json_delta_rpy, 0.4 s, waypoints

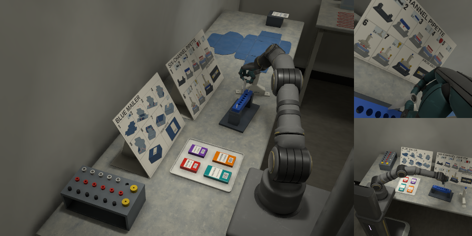R 315 -555 180, 3 -1 -100, 87 -49 3, 4, tips 14 27 90, 15 50 92, 5 37 53. Base. Camera 104 736 991, 30 -72 -63, -92 -40 2

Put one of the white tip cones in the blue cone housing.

{"arm": {"position": {"x": -13.3, "y": -23.5, "z": -10.6}, "rotation": {"roll": -0.4, "pitch": -0.5, "yaw": -3.1}, "grip": 0.00, "thumb": {"thumb_x": 1.0, "thumb_y": 4.0, "thumb_z": -1.5}, "index": {"index_x": 1.0, "index_y": -4.0, "index_z": -2.5}, "middle": {"middle_x": 0.0, "middle_y": 0.0, "middle_z": 0.5}}}
